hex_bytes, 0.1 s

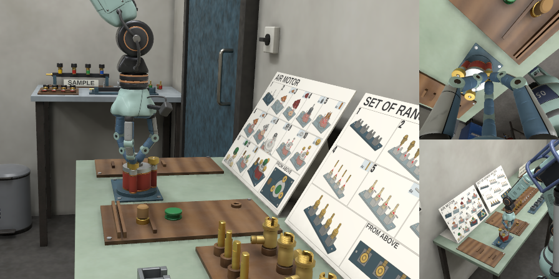R -153 275 1041, 0 100 0, -91 0 -41, 7, tips 0 -12 146, 10 4 146, -10 5 146. Base. Camera 364, 1 22 98, 100 -4 0

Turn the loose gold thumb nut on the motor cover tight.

7FF7FC7E8800800800C6B8007B38008538357FB7AB82D7FB800800800
